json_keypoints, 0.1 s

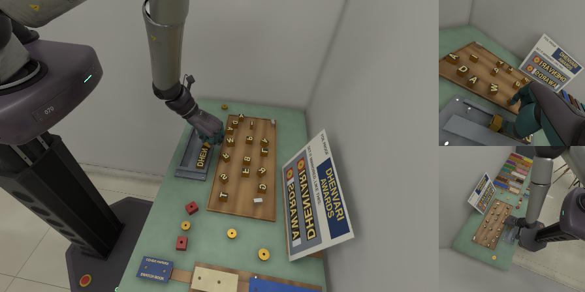R 410 216 67, 2 4 -100, 100 -4 2, 21, tips 15 21 125, 15 72 126, 7 42 69, -10 41 61, -22 40 56. Base. Camera 546 -294 610, -14 67 -73, 98 22 1
{"arm": {"points": [407.9, 212.0, 186.6, 389.6, 217.3, 66.4, 430.9, 215.5, 67.1], "thumb": [15.3, 21.0, 124.8], "index": [15.1, 72.3, 125.8], "middle": [7.0, 42.5, 68.7], "ring": [-10.2, 41.2, 61.4], "little": [-21.9, 40.1, 56.2]}, "base": [0.0, 0.0, 0.000]}

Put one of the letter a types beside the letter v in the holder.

{"arm": {"points": [463.5, 239.4, 190.5, 446.1, 247.2, 70.2, 485.8, 237.4, 70.8], "thumb": [15.3, 21.7, 124.9], "index": [15.2, 72.5, 125.8], "middle": [6.0, 43.3, 73.5], "ring": [-10.3, 40.5, 63.6], "little": [-21.4, 39.8, 57.9]}, "base": [0.0, 0.1, 0.000]}
